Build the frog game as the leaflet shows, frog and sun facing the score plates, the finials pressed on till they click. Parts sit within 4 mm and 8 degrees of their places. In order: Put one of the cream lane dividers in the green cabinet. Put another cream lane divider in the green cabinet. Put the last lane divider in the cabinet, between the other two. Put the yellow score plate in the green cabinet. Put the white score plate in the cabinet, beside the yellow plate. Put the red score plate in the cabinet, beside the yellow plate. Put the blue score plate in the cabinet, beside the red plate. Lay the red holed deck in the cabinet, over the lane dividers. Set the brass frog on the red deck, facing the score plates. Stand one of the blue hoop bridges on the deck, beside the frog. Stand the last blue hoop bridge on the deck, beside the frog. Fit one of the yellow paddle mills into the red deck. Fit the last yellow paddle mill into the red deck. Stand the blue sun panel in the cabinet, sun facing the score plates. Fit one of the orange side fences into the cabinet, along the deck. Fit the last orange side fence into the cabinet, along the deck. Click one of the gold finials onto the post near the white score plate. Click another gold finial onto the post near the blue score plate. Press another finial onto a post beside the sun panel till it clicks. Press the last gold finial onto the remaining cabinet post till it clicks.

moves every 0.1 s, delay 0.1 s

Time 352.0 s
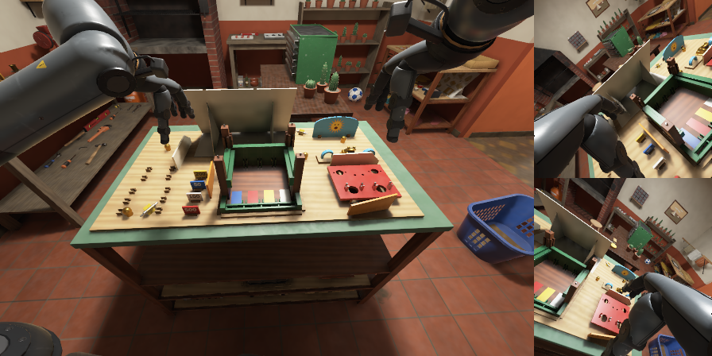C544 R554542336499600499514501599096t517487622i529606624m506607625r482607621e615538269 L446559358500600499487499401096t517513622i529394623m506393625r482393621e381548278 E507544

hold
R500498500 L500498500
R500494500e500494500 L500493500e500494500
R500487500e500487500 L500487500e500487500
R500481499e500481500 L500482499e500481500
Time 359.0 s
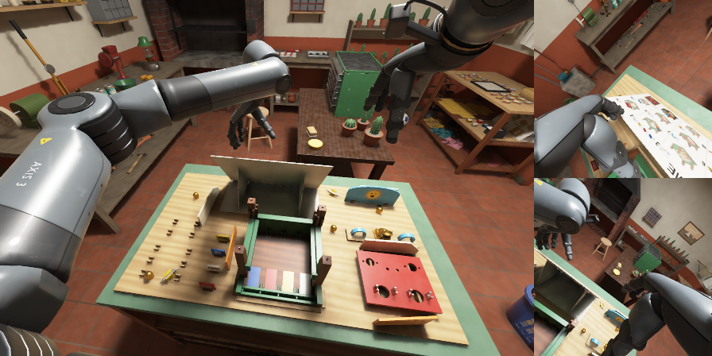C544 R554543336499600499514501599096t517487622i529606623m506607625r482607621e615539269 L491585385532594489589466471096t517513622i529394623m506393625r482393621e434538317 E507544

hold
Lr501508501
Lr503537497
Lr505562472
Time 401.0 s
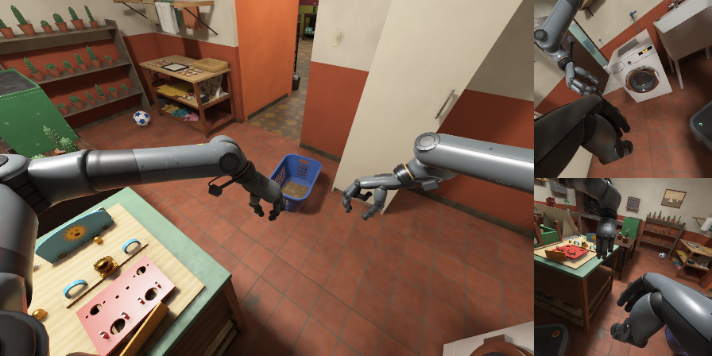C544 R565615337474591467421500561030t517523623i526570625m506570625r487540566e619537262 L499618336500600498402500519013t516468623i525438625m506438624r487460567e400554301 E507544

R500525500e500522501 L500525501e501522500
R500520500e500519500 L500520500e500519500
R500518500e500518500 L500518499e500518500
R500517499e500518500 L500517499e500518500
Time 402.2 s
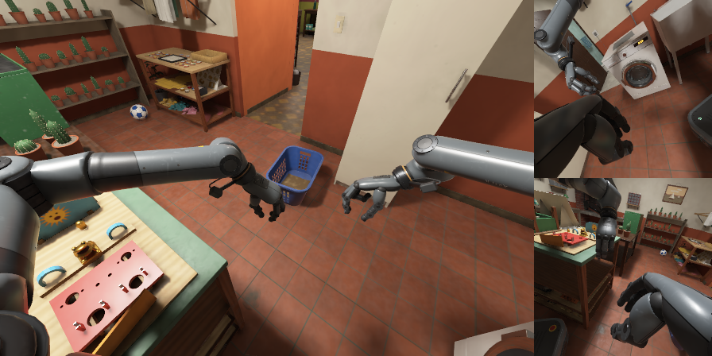C544 R565617337474591467421500561030t517523623i526570625m506570625r487540566e619538263 L499620337500600498402500519013t516468623i525438625m506438624r487460567e400555301 E507544

R500517500e500518499 L500517500e500518500
R500518499e500519499 L500517500e500519500
R500516499e500519498 L500516500e499519500
R500510500e500514499 L500511499e500513499
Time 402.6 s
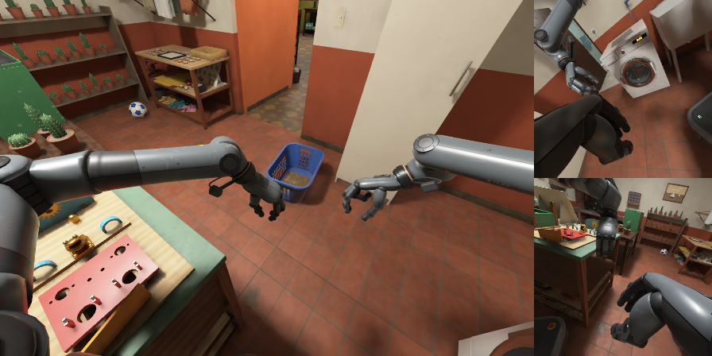C544 R565615337474591467421500561030t517523623i526570625m506570625r487540566e619537262 L499618337500600498402501519013t516468623i525438625m506438624r487460567e400554301 E507544

R500504500
hold
hold
hold
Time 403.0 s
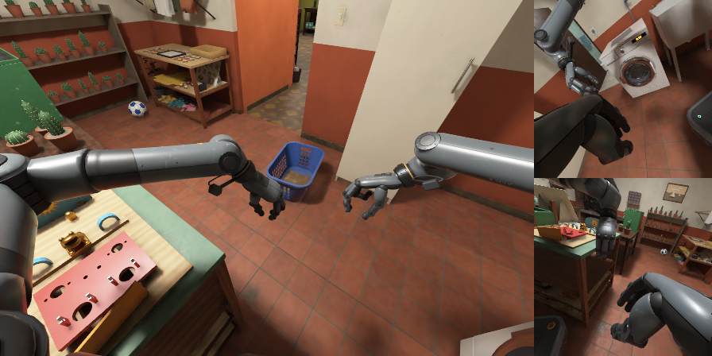C544 R565615337474591467421500561030t517523623i526570625m506570625r487540566e619537262 L499618336500600498402500519013t516468623i525438625m506438624r487460567e400554301 E507544

hold
E507499
E526497
L500500500 E556493
E588489
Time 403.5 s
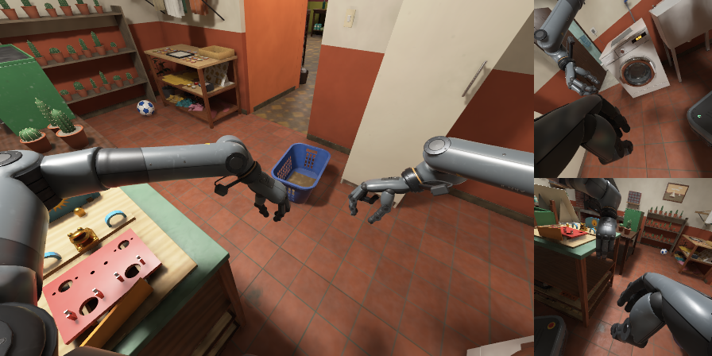C543 R575615330471591469427500568030t517523623i526570625m506570625r487540566e622537251 L510618336500600498404500528013t516468623i525438625m506438624r487460567e407554310 E513543

E618486
E639484
E651482
E653482
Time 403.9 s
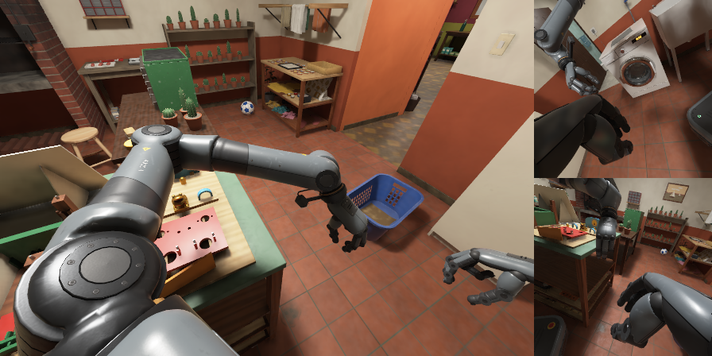C539 R617617274459591489473500596030t517523623i526570625m506570625r487540566e615539182 L565620313499600499433500574013t516468623i525438625m506438624r487460567e464555345 E544539

E643483
E624485
E596488
E561492
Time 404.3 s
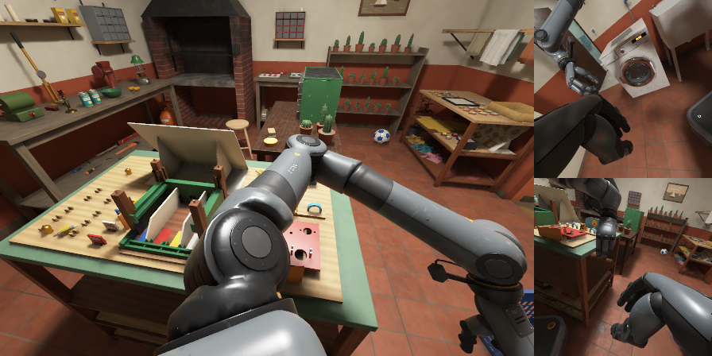C535 R624618203460591512529500596030t517523623i526570625m506570625r487540566e573541126 L601621264499600499483500599013t516468623i525438625m506438624r487460567e533557345 E577535

hold
hold
hold
hold
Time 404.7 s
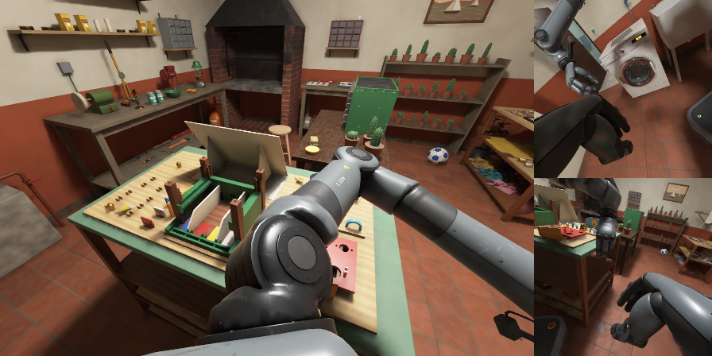C534 R621619189461591517539500592030t517523623i526570625m506570625r487540566e561541118 L604622253499600499494500600013t516468623i525438625m506438624r487460567e545557340 E583535

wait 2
R500485500 L498488501
R500469500 L495475502
R499454500 L483470505
R498446500 L469472508
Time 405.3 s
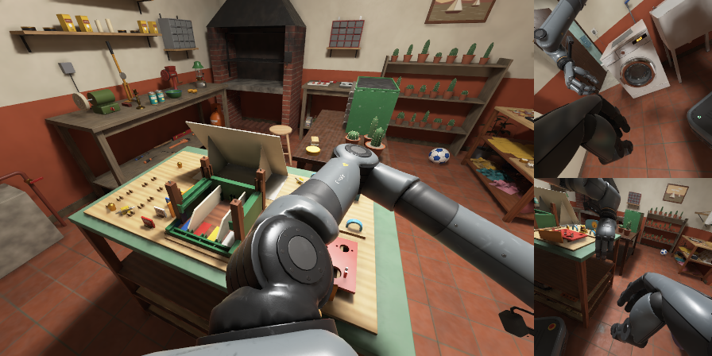C534 R621610189461591517539500592030t517523623i526570625m506570625r487540566e558537117 L602615253499600499494501600013t516468623i525438625m506438624r487460567e542553343 E583535

R499443500e490481498 L467479509
R499445500e492482500 L472487507
R500453500 L485494504
R501464500 L496498501
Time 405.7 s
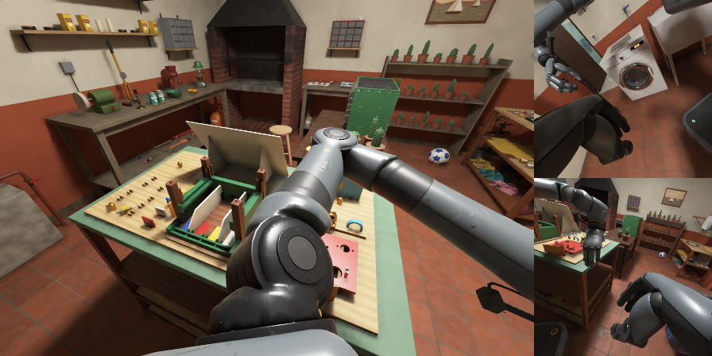C534 R621586189462591517539500592030t517523623i526570625m506570625r487540566e555530116 L590607257499600499494501600013t516468623i525438625m506438624r487460567e533548347 E583535

R501481500
R501494500
hold
hold
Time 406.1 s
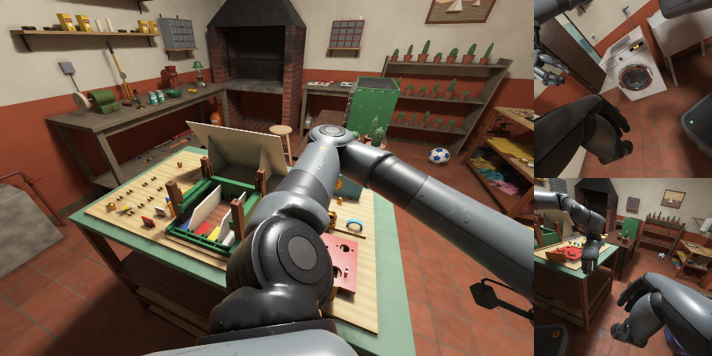C534 R621578189461591517540500592030t517523623i526570625m506570625r487540566e554529116 L590607257499600499494501600013t516468623i525438625m506438624r487460567e533548348 E583535

hold
B499500505
B498500514
R499500500 B496500526
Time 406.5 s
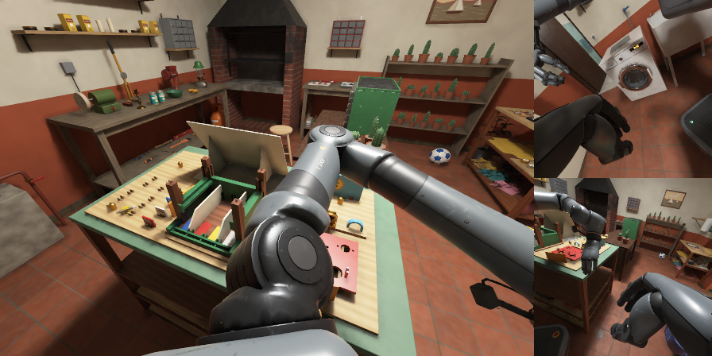C534 R621579189461591517539500592030t517523623i526570625m506570625r487540566e554529117 L590607257498600499494501600013t516468623i525438625m506438624r487460567e533548348 E583535

R499499502 L499500502 B494500536
B493500545
B492500553
R500500501 L499500501 B490499560
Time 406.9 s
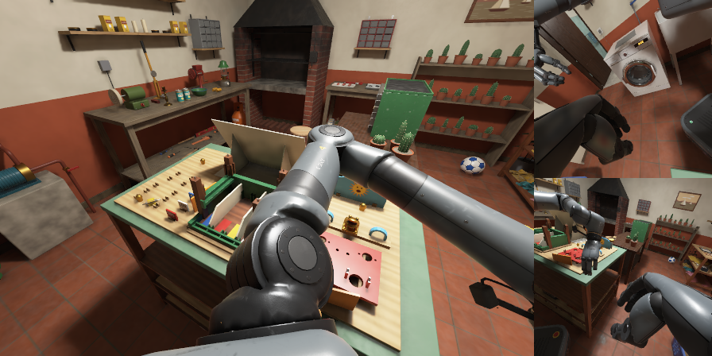C534 R621578189461591517539500592030t517523623i526570625m506570625r487540566e554529116 L590607257498600499494501600013t516468623i525438625m506438624r487460567e533548348 E583535

B489499567
B489499572
B488499576
B487499579
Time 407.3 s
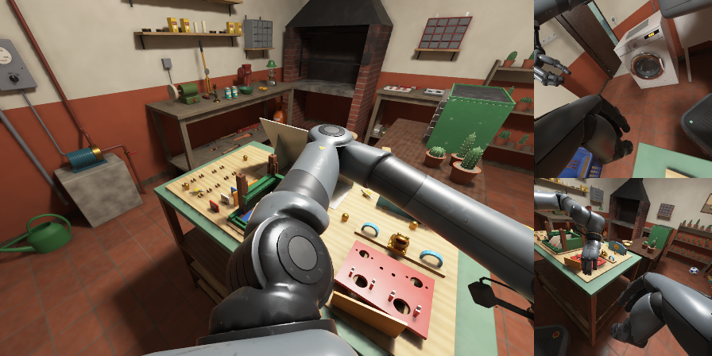C534 R621579190461591517539500592030t517523623i526570625m506570625r487540566e554529116 L590607257498600499494501600013t516468623i525438625m506438624r487460567e533548348 E583535

B486499581
B486499582
B487499582
B488499580
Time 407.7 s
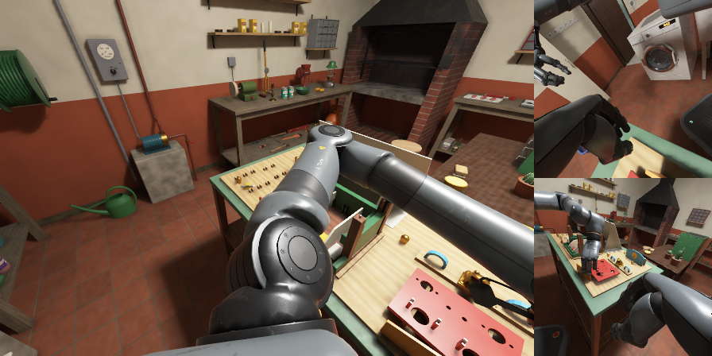C534 R621578190461591517539500592030t517523623i526570625m506570625r487540566e555529116 L590607257499600499494501600013t516468623i525438625m506438624r487460567e533548348 E583535

B488499576
B488499571
B489499565
B490499559
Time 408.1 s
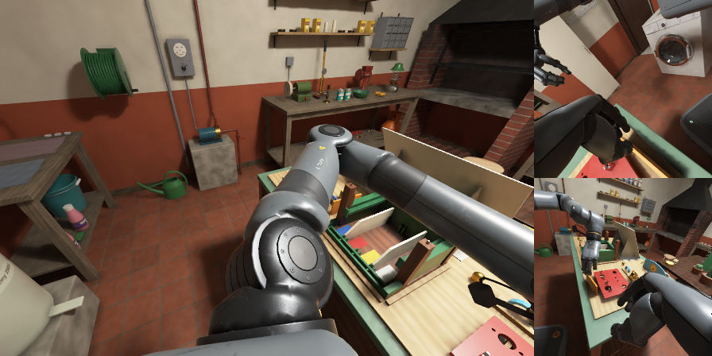C534 R621579190461591517539500592030t517523623i526570625m506570625r487540566e555529116 L590607257498600499494501600013t516468623i525438625m506438624r487460567e533548348 E583535

B491499552
B493499542
L501500499 B495499533
R500500498 B496500523
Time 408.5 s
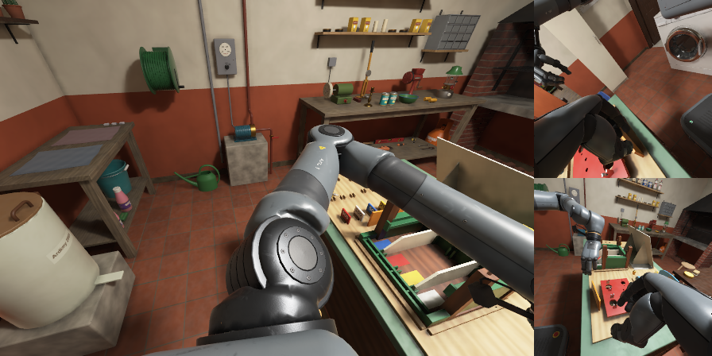C534 R621578189461591517539500592030t517523623i526570625m506570625r487540566e554529115 L590607257499600499494501600013t516468623i525438625m506438624r487460567e535548347 E583535

B498500514
R500500498 L500500498 B499500506
B501500506
B502500513
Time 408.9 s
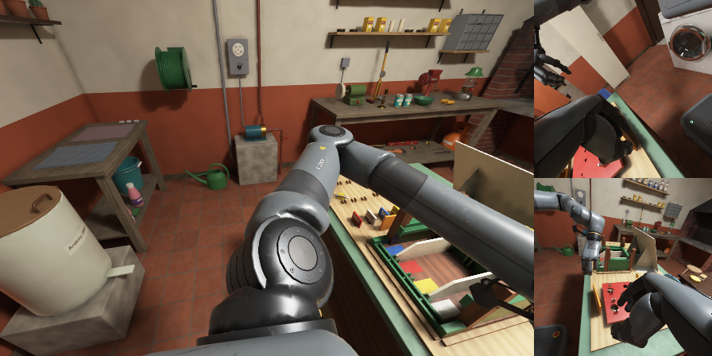C534 R621578189461591517539500592030t517523623i526570625m506570625r487540566e555529116 L590607257498600499494501600013t516468623i525438625m506438624r487460567e533548348 E583535

B504500524
R500500502 L500500502 B505500535
R500500503 L500500503 B506500543
B507500550
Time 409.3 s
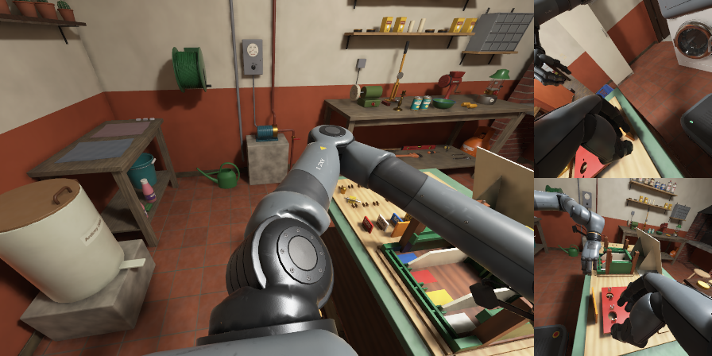C534 R621579189461591517539500592030t517523623i526570625m506570625r487540566e554529116 L590607257498600499494501600013t516468623i525438625m506438624r487460567e533548348 E583535

B508500556
B508500562
R500500501 B509500568
L499500501 B510500573
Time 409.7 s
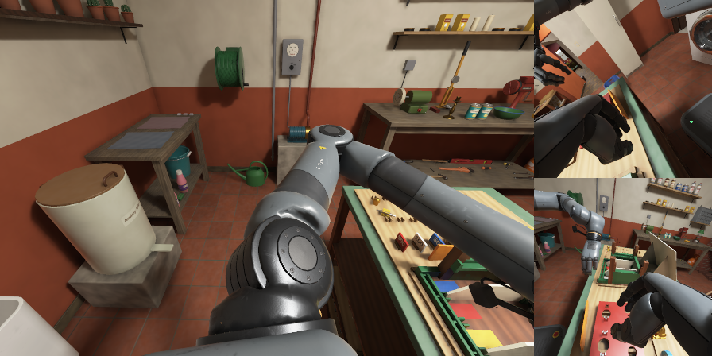C534 R621579189461591517539500592030t517523623i526570625m506570625r487540566e554529117 L590607257498600499494501600013t516468623i525438625m506438624r487460567e533548348 E583535

B511501578
L500500501 B512501581
B512501583
B512501584
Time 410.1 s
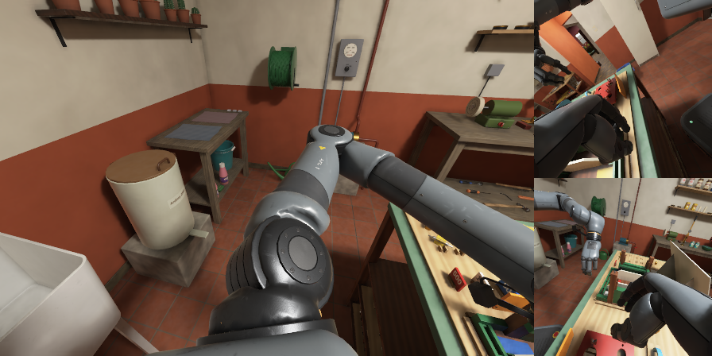C534 R621579190461591517539500592030t517523623i526570625m506570625r487540566e551529114 L590607257498600499494501600013t516468623i525438625m506438624r487460567e536548346 E583535

B512501585
R499499501 B512501583
B511501580
B511501577
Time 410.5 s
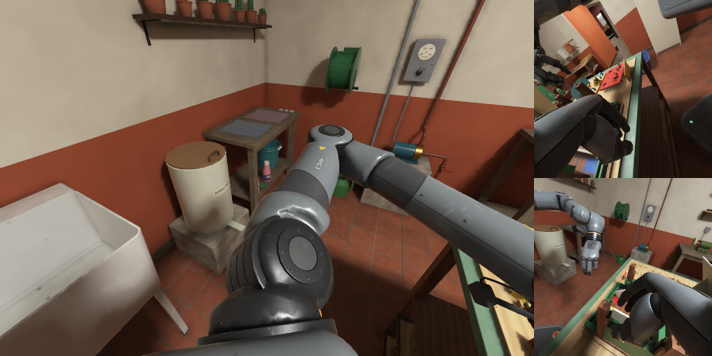C534 R621579190461591517539500592030t517523623i526570625m506570625r487540566e554529116 L590607257498600499494501600013t516468623i525438625m506438624r487460567e533548348 E583535

B511501573
B510501568
B509500561
R499500499 B508500555
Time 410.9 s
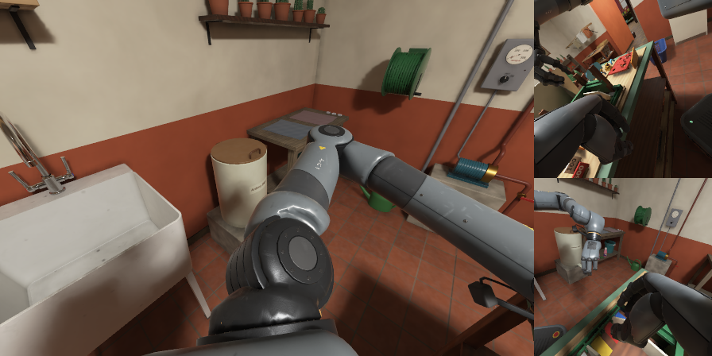C534 R621579190461591517539500592030t517523623i526570625m506570625r487540566e551529115 L590607257498600499494501600013t516468623i525438625m506438624r487460567e535548346 E583535

B507500548
B505500540
B504500531
B503500522
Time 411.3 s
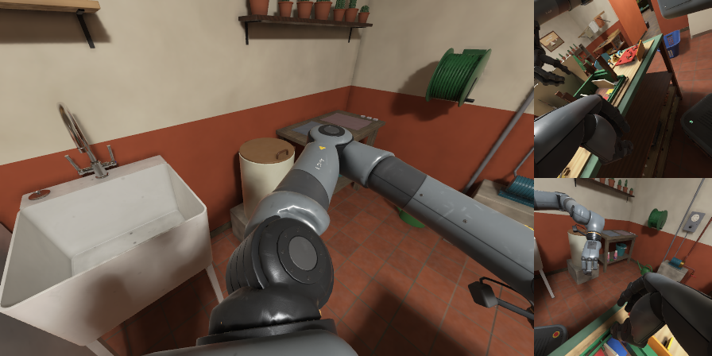C534 R621579190461591517539500592030t517523623i526570625m506570625r487540566e553529115 L590607257498600499494501600013t516468623i525438625m506438624r487460567e534548347 E583535

R499500498 L500499498 B502500513
hold
R500500498
hold
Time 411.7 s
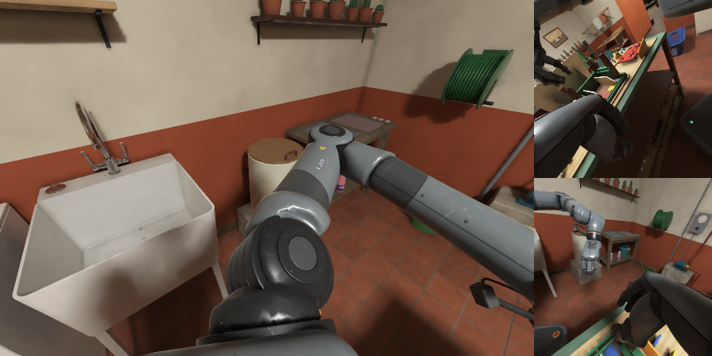C534 R621579189461591517539500592030t517523623i526570625m506570625r487540566e554529116 L590607257498600499494501600013t516468623i525438625m506438624r487460567e533548348 E583535

hold
hold
hold
E494501
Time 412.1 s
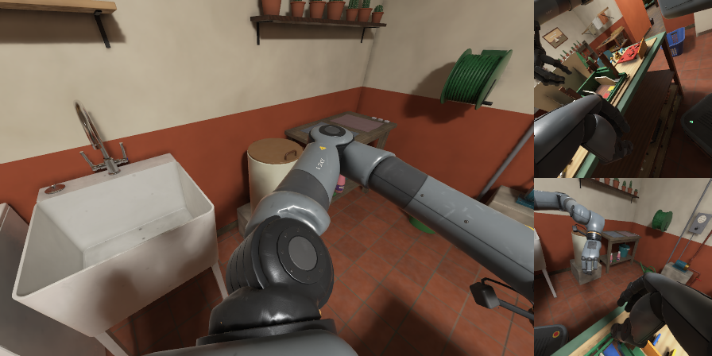C534 R621579189461591517539500592030t517523623i526570625m506570625r487540566e554529116 L590607257498600499494501600013t516468623i525438625m506438624r487460567e533548348 E583535

E478501
E454502
E427503
E400504
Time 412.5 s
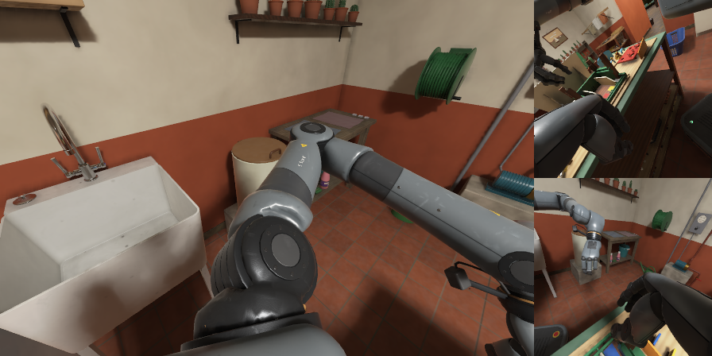C535 R625578209459591511524500597030t517523623i526570625m506570625r487540566e571529127 L584606271499600499478501598013t516468623i525438625m506438624r487460567e514548352 E574535

E376505
E356506
E341507
E331507
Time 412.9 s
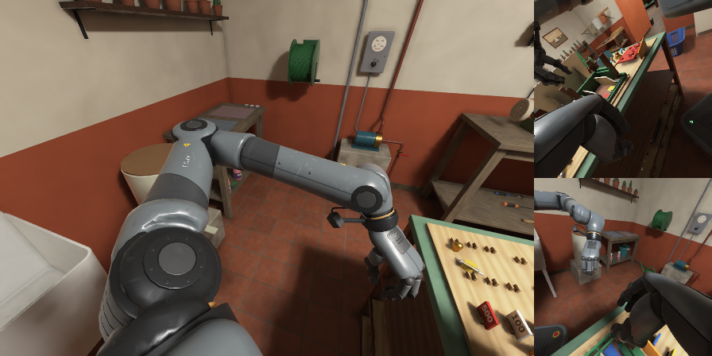C536 R614578281460591486467500594030t517523623i526570625m506570625r487540566e614528183 L545606310499600498428501570013t516468623i525438625m506438624r487460567e442547339 E541536

E326507
E328507
E335507
E347506
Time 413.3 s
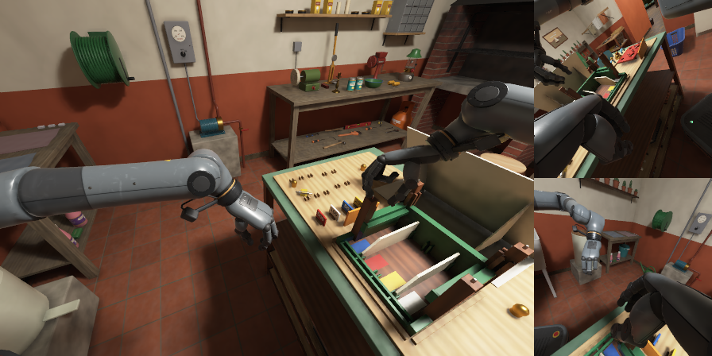C538 R546577345480591463412500547030t517523623i526570625m506570625r487540566e613528273 L476605320501600498400501502013t516468623i525438625m506438624r487460567e381546271 E498538

E364506
E386505
E412504
E440502
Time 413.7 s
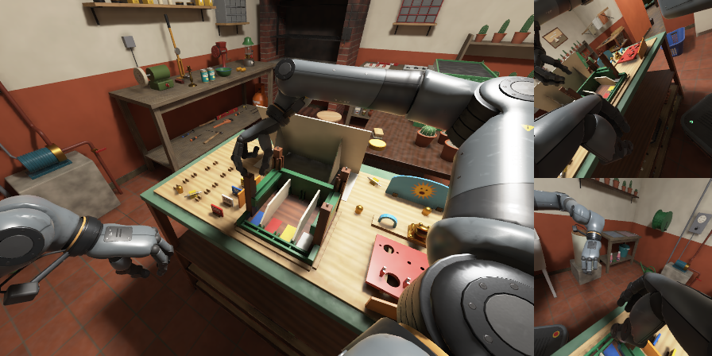C539 R479577353502591458400500495030t517523623i526570625m506570625r487540566e574527325 L432605295501600499413501451013t516468623i525438625m506438624r487460567e375546205 E467539

hold
hold
hold
hold
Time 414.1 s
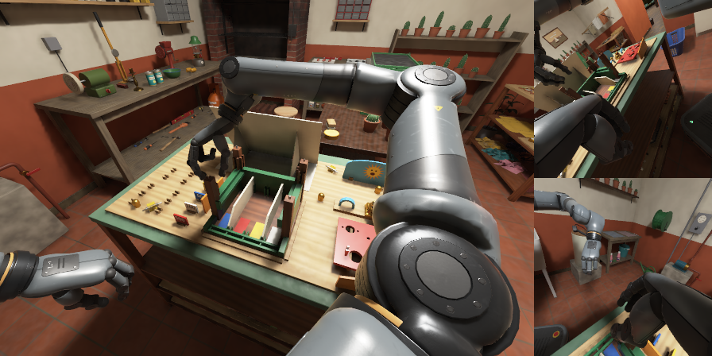C539 R465577350507591458401500484030t517523623i526570625m506570625r487540566e562527333 L424605287501600499419501441013t516468623i525438625m506438624r487460567e378546191 E461540

hold
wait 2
R509493502501504499500t500505500i500496500m500496500
R521488504501508498500i500495500m500495500
R539491507502515497500t500505500i500495500m500495500
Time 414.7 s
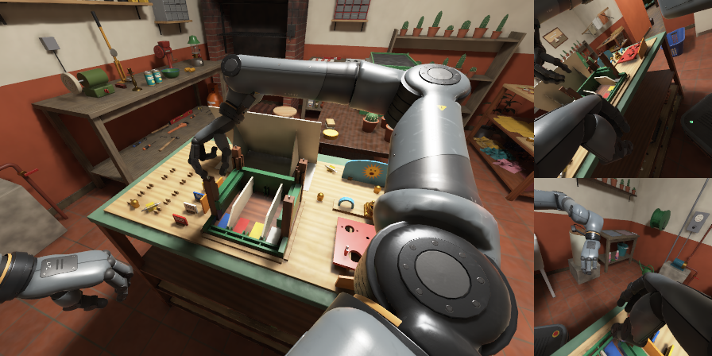C540 R469574351506591459401501490024t517527623i525567625m506567625r487540566e567526330 L425605287502600499419501441013t516468623i525438625m506438624r487460567e379546191 E461540

R553499509503520496500t500501500i500498500m500498500
R559503511504523495500t501506499i500497499m500497499r500500499
R559504511504523494500t500501500i500498500m500498500r500500501
R558504511503523494500t500505499i500497499m500497499r500499500
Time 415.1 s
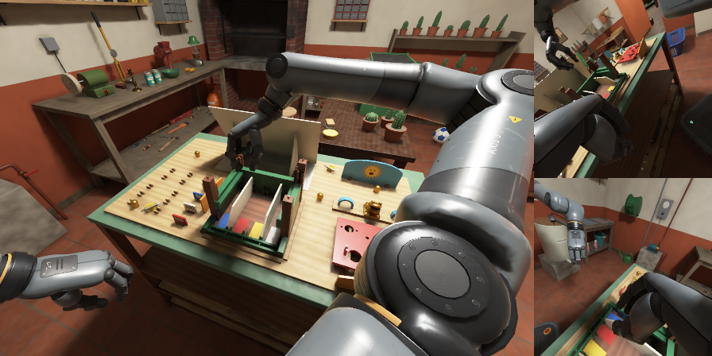C539 R490574355500593462402507518017t517530623i525564624m506564624r487541566e582526319 L424604287501600499419501441013t516468623i525438625m506438624r487460567e378546191 E461540

R558504512503523494500t501514496i499493498m500493498r500500498
R557503513503523494500t500502500i500499500m500499500r500500499e527505458
R558504515502523494500t501509497i500496499m500496498r500500498
R557504518502522494500t499492503i500504502m500504502r500500502
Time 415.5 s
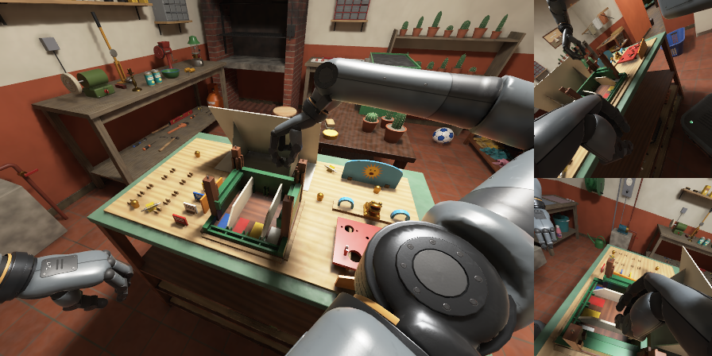C539 R515576360495594467415513551006t517538622i525560623m506560623r487540565e597527300 L424605287502600499419501441013t516468623i525438625m506438624r487460567e378546191 E461540

R556504520502522494500t499493502i500503501
R555503522501522494500
R554504523500521494500
R554504526500521494500
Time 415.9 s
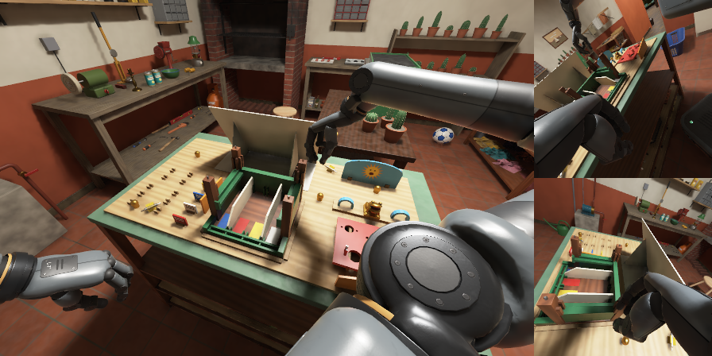C539 R540578369492595471438518577015t516532623i525563625m506563625r487540567e602527287 L424605287502600499419501441013t516468623i525438625m506438624r487460567e378546191 E461540

R552504529500521494500e499497499
R551503531499521494500e498498506
R550503532498520494500e496498512
R549504533498519494500
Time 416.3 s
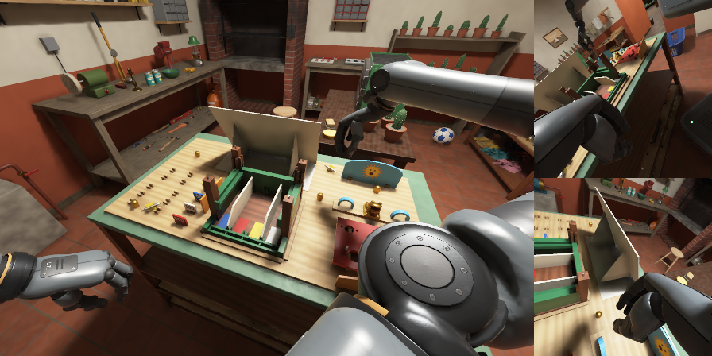C539 R563579381491596472467524591015t516531624i525563625m506563625r487540567e602526286 L424605287501600499419501441013t516468623i525438625m506438624r487460567e378546191 E461540

R548504534498519494500
R548503535498520495500
R549504535498520495500
R548507535498519494500
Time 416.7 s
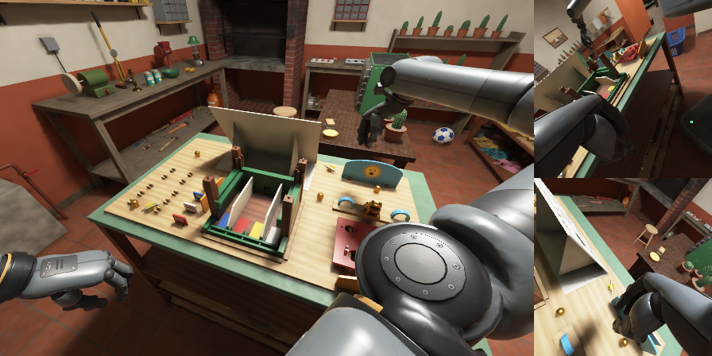C539 R588581397490595471501529596015t516531624i525563625m506563625r487540567e597525297 L424604287501600499419501441013t516468623i525438625m506438624r487460567e378546191 E461540

R545511534498518495500
R540520530498516495500
R534530525499514496500
R523538518500510497500
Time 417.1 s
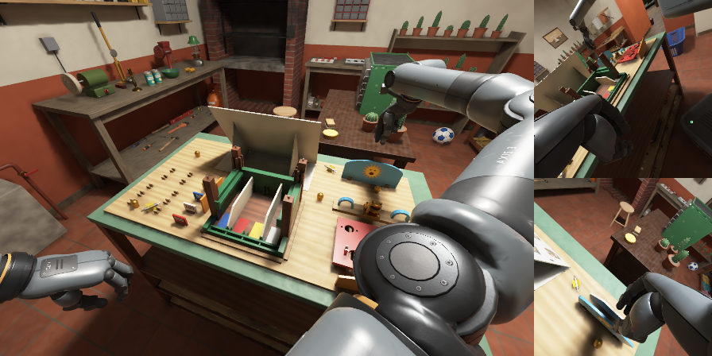C540 R606589409489595470526532591016t516531624i525563625m506563625r487540567e590529312 L424604287501600499419501441013t516468623i525438625m506438624r487460567e378546191 E461540

R514542512500506498500
R507541506500503498500
R502536503
R500521501
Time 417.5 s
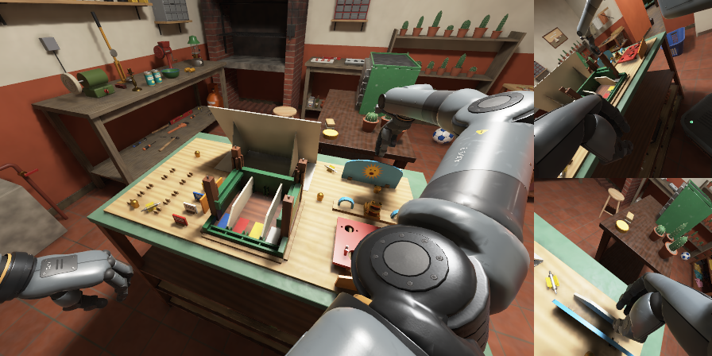C540 R610606412489595471533531589016t516531624i525563625m506563625r487540567e586534319 L424604287501600499419501441013t516468623i525438625m506438624r487460567e378546191 E461540

R500507500500500500500
hold
hold
hold
